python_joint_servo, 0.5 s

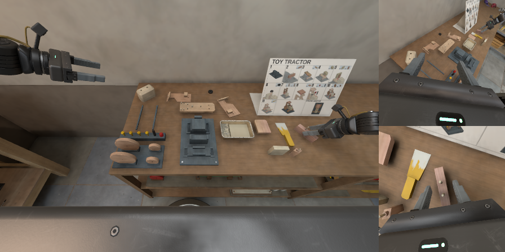R joints 44 75 -58 73 -52 13 -128, 505 -609 825, 42 27 -87, 54 -84 0, 52. L joints 124 72 -123 109 -25 26 -95, 557 317 1125, 43 -75 -50, -86 -50 0, 80. Torso joints 728. Base. Head 0 55. Camera 122 0 1413, 57 0 -82, 0 -100 0
right.servo_j([0.775, 1.316, -1.009, 1.269, -0.902, 0.225, -2.227])
right.gripper.move(0.052)
left.servo_j([2.156, 1.252, -2.146, 1.904, -0.440, 0.459, -1.650])
left.gripper.move(0.080)
torso.move(0.728)
base.move(0.000, 0.000, 0.000)
head.move(-0.002, 0.959)

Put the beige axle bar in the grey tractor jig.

right.servo_j([0.754, 1.301, -1.018, 1.253, -0.873, 0.220, -2.239])
right.gripper.move(0.012)
